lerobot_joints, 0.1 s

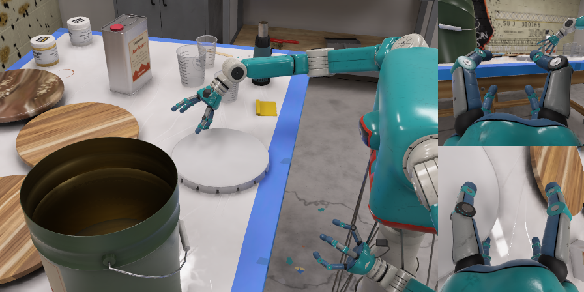R joints 55 40 -45 69 74 -46 80, 677 -199 70, 57 48 -67, 60 -80 -5, 126, tips 0 -73 123, 72 0 123, 0 72 123, -72 0 124. L joints -29 30 -56 106 -142 -64 -91, 206 162 4, 91 -17 37, -38 -66 64, 81, tips 0 48 123, 47 0 123, 0 -47 123, -48 0 123. Torso joints 484. Camera 252 1113 951, 20 -79 -58, -97 -24 0
{"right_j1.pos": 55.2, "right_j2.pos": 40.1, "right_j3.pos": -44.6, "right_j4.pos": 68.5, "right_j5.pos": 73.5, "right_j6.pos": -45.7, "right_j7.pos": 80.4, "right_grip.pos": 100, "right_thumb_x.pos": 0.0, "right_thumb_y.pos": -72.6, "right_thumb_z.pos": 123.2, "right_index_x.pos": 72.4, "right_index_y.pos": 0.0, "right_index_z.pos": 123.3, "right_middle_x.pos": 0.0, "right_middle_y.pos": 72.4, "right_middle_z.pos": 123.3, "right_ring_x.pos": -71.6, "right_ring_y.pos": 0.0, "right_ring_z.pos": 123.6, "left_j1.pos": -29.3, "left_j2.pos": 29.8, "left_j3.pos": -55.7, "left_j4.pos": 106.2, "left_j5.pos": -141.6, "left_j6.pos": -63.6, "left_j7.pos": -91.4, "left_grip.pos": 65, "left_thumb_x.pos": 0.0, "left_thumb_y.pos": 47.6, "left_thumb_z.pos": 123.4, "left_index_x.pos": 47.3, "left_index_y.pos": 0.0, "left_index_z.pos": 123.1, "left_middle_x.pos": 0.0, "left_middle_y.pos": -47.3, "left_middle_z.pos": 123.1, "left_ring_x.pos": -47.9, "left_ring_y.pos": 0.0, "left_ring_z.pos": 122.9, "t1.pos": 484.1}

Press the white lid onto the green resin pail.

{"right_j1.pos": 54.1, "right_j2.pos": 39.7, "right_j3.pos": -45.6, "right_j4.pos": 74.9, "right_j5.pos": 68.6, "right_j6.pos": -46.0, "right_j7.pos": 87.6, "right_grip.pos": 100, "right_thumb_x.pos": 0.0, "right_thumb_y.pos": -72.5, "right_thumb_z.pos": 123.2, "right_index_x.pos": 72.3, "right_index_y.pos": 0.0, "right_index_z.pos": 123.3, "right_middle_x.pos": 0.0, "right_middle_y.pos": 72.3, "right_middle_z.pos": 123.3, "right_ring_x.pos": -72.3, "right_ring_y.pos": 0.0, "right_ring_z.pos": 123.3, "left_j1.pos": -29.3, "left_j2.pos": 29.8, "left_j3.pos": -55.7, "left_j4.pos": 106.2, "left_j5.pos": -141.6, "left_j6.pos": -63.6, "left_j7.pos": -91.3, "left_grip.pos": 65, "left_thumb_x.pos": 0.0, "left_thumb_y.pos": 47.7, "left_thumb_z.pos": 122.6, "left_index_x.pos": 47.2, "left_index_y.pos": 0.0, "left_index_z.pos": 122.9, "left_middle_x.pos": 0.0, "left_middle_y.pos": -47.2, "left_middle_z.pos": 122.9, "left_ring_x.pos": -48.1, "left_ring_y.pos": 0.0, "left_ring_z.pos": 122.9, "t1.pos": 484.1}
